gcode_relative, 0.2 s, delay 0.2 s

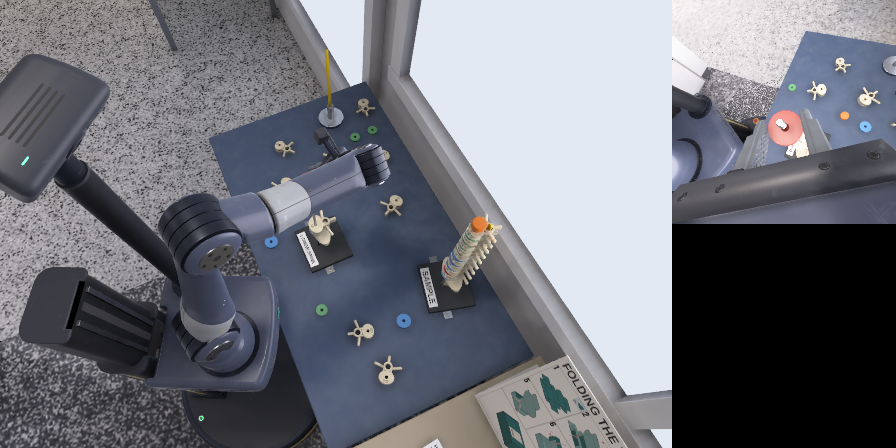R 265 334 415, -59 32 -74, 48 88 0, 39. Base. Camera 371 -187 1287, -4 42 -91, 100 3 -3

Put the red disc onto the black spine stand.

G91 G1 X0.2 Y0.1 Z-35.0 A0.0 B0.0 C0.0 S29.5
